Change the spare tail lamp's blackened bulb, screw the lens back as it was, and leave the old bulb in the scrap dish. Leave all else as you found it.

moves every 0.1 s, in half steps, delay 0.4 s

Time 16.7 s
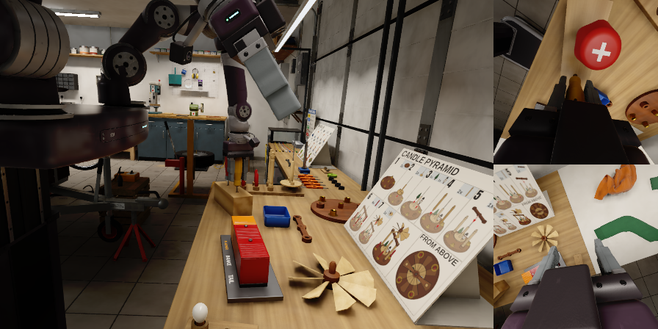C513 R515509342555583490482500402070e435411356 L496573493500600500591500542028e476449483

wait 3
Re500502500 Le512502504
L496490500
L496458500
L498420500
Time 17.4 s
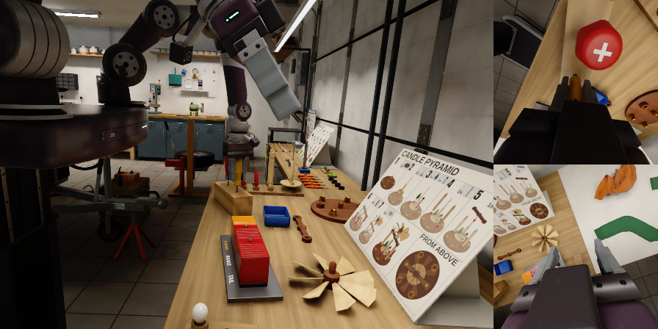C513 R515509342555583490482500402070e435411356 L496573493500600500590500543028e476449483

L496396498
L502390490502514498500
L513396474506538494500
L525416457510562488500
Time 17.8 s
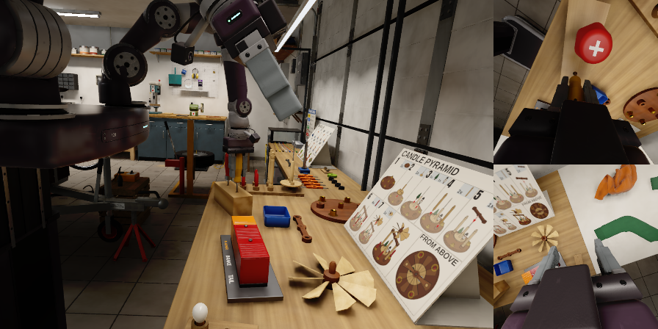C513 R516509343555583490482500402070e435411357 L496565493500600500590500543030e473442482

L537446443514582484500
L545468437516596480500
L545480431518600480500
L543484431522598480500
